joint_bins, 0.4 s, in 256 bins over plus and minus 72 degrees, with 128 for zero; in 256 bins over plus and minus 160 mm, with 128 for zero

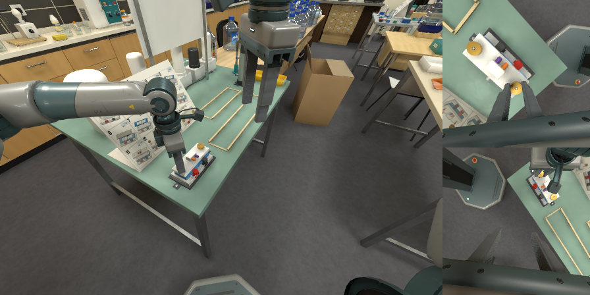R joints 126 34 -93 113 -56 94 -19, 467 -131 1118, 0 0 -100, 99 15 0, 68. L joints 95 29 -93 116 -87 87 13, 513 81 875, 0 0 -100, -97 -26 0, 25. Torso joints 606. Base. Camera 136 -11 1333, 70 -9 -71, -13 -99 0

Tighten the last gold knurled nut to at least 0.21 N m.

128 128 128 128 128 128 128 136 127 128 129 128 128 129 92 0 128 128 128 128
